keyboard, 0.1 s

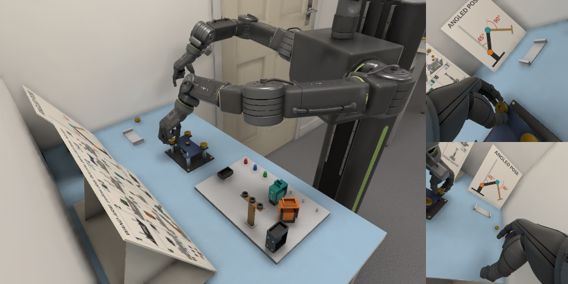R -132 406 1001, 0 100 0, -96 0 -29, 42, tips 13 2 105, 12 76 106, 5 37 62, -8 34 56, -18 33 50. L -163 504 743, 0 100 0, 91 0 40, 20, tips 13 -22 105, 20 -55 106, 5 -55 105, -8 -34 55, -18 -32 50. Base. Camera 557, -2 57 82, 100 4 0

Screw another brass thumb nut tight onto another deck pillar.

L> w1 e1 x16 thumb 1 -9 -3 index -1 4 -2 middle 0 3 -2
